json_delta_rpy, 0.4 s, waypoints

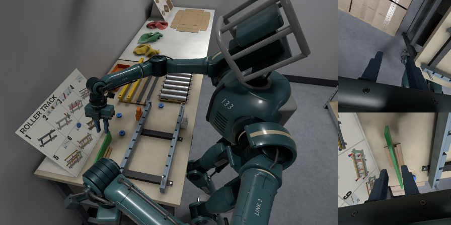R 600 -53 130, 5 24 -97, -99 17 -1, 26. L 447 343 232, 0 0 -100, 0 -100 0, 45. Base. Camera 311 566 843, 0 -71 -70, -100 1 0

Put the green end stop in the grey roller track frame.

{"right": {"position": {"x": 4.6, "y": 16.5, "z": -77.6}, "rotation": {"roll": 1.0, "pitch": 0.3, "yaw": 0.5}}, "left": {"position": {"x": 0.3, "y": 0.0, "z": -0.1}}}
